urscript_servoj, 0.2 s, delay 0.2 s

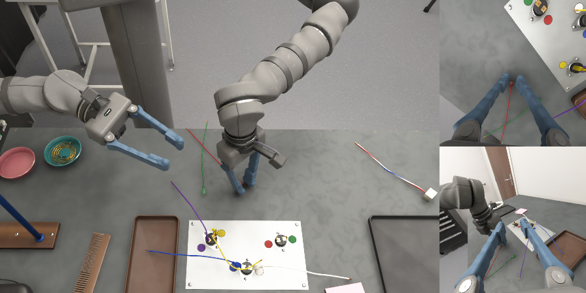R joints 46 48 -76 127 -4 -38 -94, 527 -5 186, 71 69 -16, 69 -72 -8, 36. L joints 68 33 -83 96 96 -104 -62, 551 150 22, 12 5 -99, 38 -93 0, 16. Camera 950 -39 805, -54 17 -82, 30 95 0
servoj([0.8061, 0.8295, -1.3192, 2.2125, -0.0764, -0.6584, -1.6350]) # right
rq_move(181) # right
servoj([1.1881, 0.5820, -1.4525, 1.6814, 1.6820, -1.8171, -1.0870]) # left
rq_move(223) # left

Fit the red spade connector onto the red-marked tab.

servoj([0.8063, 0.8294, -1.3192, 2.2114, -0.0766, -0.6569, -1.6350]) # right
servoj([1.1685, 0.5786, -1.4542, 1.6696, 1.6540, -1.7968, -1.1016]) # left
rq_move(255) # left
